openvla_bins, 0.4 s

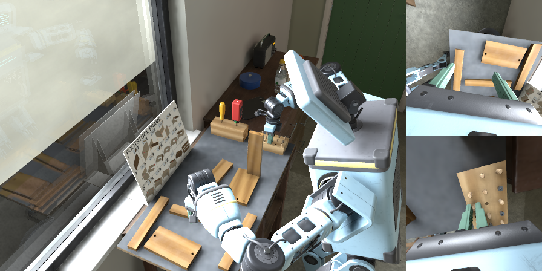R 339 24 1825, 3 78 62, 44 -57 69, 9. L 2 306 1230, 3 79 62, -84 -31 44, 87. Base. Camera 2078, -4 -78 -62

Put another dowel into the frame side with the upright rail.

128 126 127 128 128 128 1 128 128 128 128 128 128 201 128 128 128
